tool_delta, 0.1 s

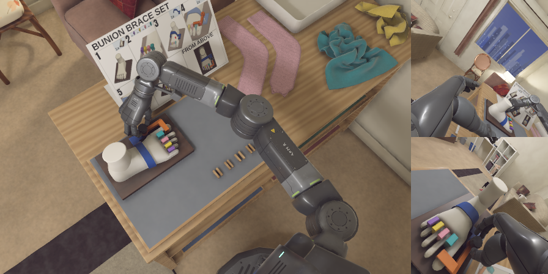R -197 946 460, 0 100 0, -62 0 -79, 27, tips 15 25 124, 24 67 125, 6 67 125, -10 40 66, -21 39 60. L -305 781 -35, 38 21 90, 92 -2 -38, 96, tips 15 12 123, 21 -106 124, 4 -106 125, -13 -107 122, -28 -104 102. Base. Camera 1019, 0 91 41, 100 0 0

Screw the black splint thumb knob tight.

R500500500500500496493t500502500i500496500m500495500l500500500 L500500500 B500500500
